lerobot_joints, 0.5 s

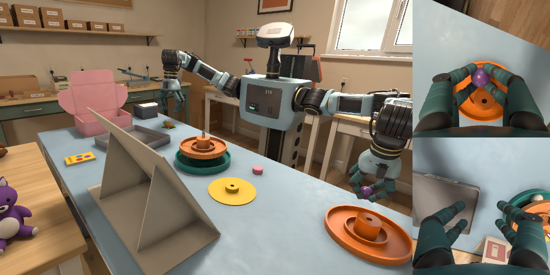R joints 134 49 -118 96 -64 89 105, 490 -236 169, 9 4 -100, -44 90 0, 52, tips 19 -34 131, 19 34 131, -19 34 131, -19 -34 131. L joints 129 76 -126 72 -78 108 103, 398 540 83, -23 -9 -97, -33 95 -1, 9, tips 20 10 131, 19 -15 130, -19 -13 131, -19 12 130. Torso joints 539. Base. Camera 1081 628 438, -64 -67 -37, -73 68 2
{"right_j1.pos": 133.5, "right_j2.pos": 49.0, "right_j3.pos": -117.8, "right_j4.pos": 96.0, "right_j5.pos": -64.0, "right_j6.pos": 88.6, "right_j7.pos": 105.1, "right_grip.pos": 46, "right_thumb_x.pos": 18.6, "right_thumb_y.pos": -34.2, "right_thumb_z.pos": 130.8, "right_index_x.pos": 18.6, "right_index_y.pos": 33.8, "right_index_z.pos": 130.9, "right_middle_x.pos": -18.6, "right_middle_y.pos": 33.7, "right_middle_z.pos": 130.9, "right_ring_x.pos": -18.6, "right_ring_y.pos": -33.7, "right_ring_z.pos": 131.0, "left_j1.pos": 129.0, "left_j2.pos": 76.1, "left_j3.pos": -126.1, "left_j4.pos": 72.1, "left_j5.pos": -78.5, "left_j6.pos": 108.3, "left_j7.pos": 103.2, "left_grip.pos": 8, "left_thumb_x.pos": 19.5, "left_thumb_y.pos": 10.2, "left_thumb_z.pos": 131.0, "left_index_x.pos": 18.6, "left_index_y.pos": -14.6, "left_index_z.pos": 130.5, "left_middle_x.pos": -18.6, "left_middle_y.pos": -13.4, "left_middle_z.pos": 130.8, "left_ring_x.pos": -18.6, "left_ring_y.pos": 12.1, "left_ring_z.pos": 130.5, "t1.pos": 538.8, "forward.pos": 0.0, "left.pos": 0.0, "turn_left.pos": 0.0}

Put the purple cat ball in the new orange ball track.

{"right_j1.pos": 133.5, "right_j2.pos": 49.0, "right_j3.pos": -117.8, "right_j4.pos": 96.0, "right_j5.pos": -64.0, "right_j6.pos": 88.6, "right_j7.pos": 105.2, "right_grip.pos": 47, "right_thumb_x.pos": 18.6, "right_thumb_y.pos": -34.4, "right_thumb_z.pos": 130.8, "right_index_x.pos": 18.6, "right_index_y.pos": 34.1, "right_index_z.pos": 131.0, "right_middle_x.pos": -18.6, "right_middle_y.pos": 34.1, "right_middle_z.pos": 131.0, "right_ring_x.pos": -18.6, "right_ring_y.pos": -34.0, "right_ring_z.pos": 131.0, "left_j1.pos": 127.2, "left_j2.pos": 76.7, "left_j3.pos": -126.5, "left_j4.pos": 71.5, "left_j5.pos": -79.6, "left_j6.pos": 106.0, "left_j7.pos": 102.5, "left_grip.pos": 0, "left_thumb_x.pos": 18.5, "left_thumb_y.pos": 6.1, "left_thumb_z.pos": 129.0, "left_index_x.pos": 18.6, "left_index_y.pos": -9.6, "left_index_z.pos": 128.5, "left_middle_x.pos": -18.6, "left_middle_y.pos": -7.4, "left_middle_z.pos": 128.8, "left_ring_x.pos": -18.6, "left_ring_y.pos": 9.1, "left_ring_z.pos": 129.5, "t1.pos": 538.8, "forward.pos": -0.1, "left.pos": 0.1, "turn_left.pos": 0.0}
